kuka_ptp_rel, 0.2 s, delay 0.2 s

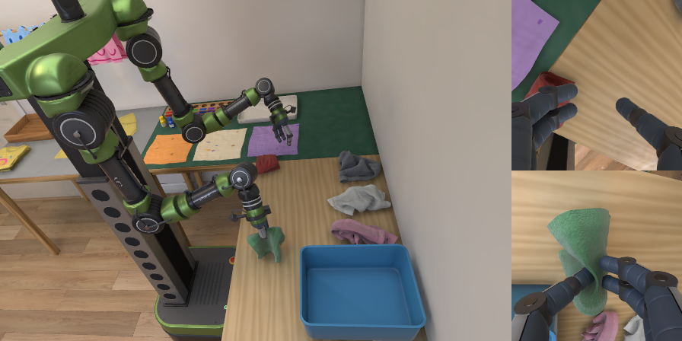R joints -9 -2 116 -31 -104 -103, 457 -195 153, 4 18 -98, -24 96 17, 4, tips 0 -10 144, 12 11 146, -12 11 146. L joints 21 4 106 48 -93 114, 516 275 163, 10 -14 -99, 56 -81 17, 40, tips 0 29 145, 12 -28 146, -12 -28 147. Torso joints 718. Base. Camera 651 -893 1062, -18 73 -66, 98 9 -17

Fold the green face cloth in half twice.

R: PTP_REL {A1 5.01, A2 0.13, A3 0.55, A4 0.12, A5 0.51, A6 -3.72}
R: GRIP(0.0)
L: GRIP(40.6)
